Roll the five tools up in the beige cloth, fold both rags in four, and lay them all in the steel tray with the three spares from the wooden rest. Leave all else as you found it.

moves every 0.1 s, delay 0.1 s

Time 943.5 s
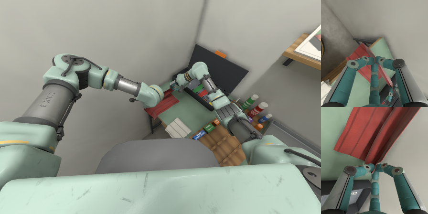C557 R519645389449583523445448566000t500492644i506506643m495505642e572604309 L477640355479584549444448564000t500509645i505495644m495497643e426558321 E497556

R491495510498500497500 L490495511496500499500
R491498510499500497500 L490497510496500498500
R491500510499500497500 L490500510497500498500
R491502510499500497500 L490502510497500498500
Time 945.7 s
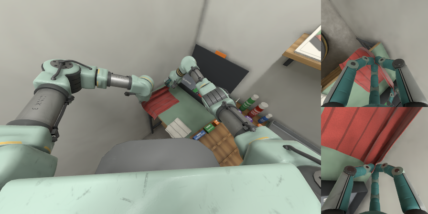C557 R513650398455587520442455567000t500492644i506506643m495505642e559596317 L470646363482589542442455568000t500509645i505495644m495497643e421563319 E497556

R507508488502500503500 L507511488504500502500
R507507488502501503500 L507510488504500502500
R507507489502501503500 L507510488504500502500
R507507488502500504500 L507510488
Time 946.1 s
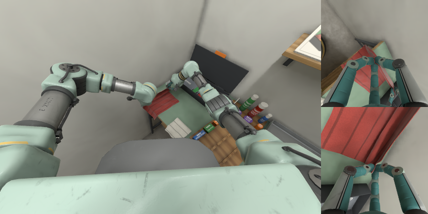C557 R515653395453585522443452567000t500492644i506506643m495505642e562600314 L472649361480587546443452566000t500509645i505495644m495497643e423566319 E497556

R507507489 L507510488503500502500
R507507489502500503500 L507510489504500502500
R507507489502500503500 L507510488504500502500
R507507489502500503500 L507510488504500502500
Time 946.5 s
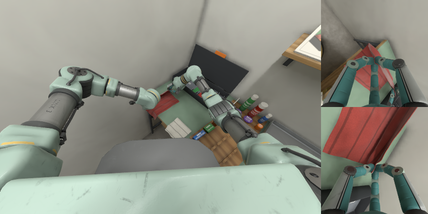C557 R517656392449583523445448566000t500492644i506506643m495505642e566605310 L475653357478584549444448564000t500509645i505495644m495497644e427569319 E497556

R507507488502500503500 L507509488504500502500
R507506489502500503500 L507509488504500502500
R507506489501500503500 L508509487
R508506489501500503500 L507509488503500502500
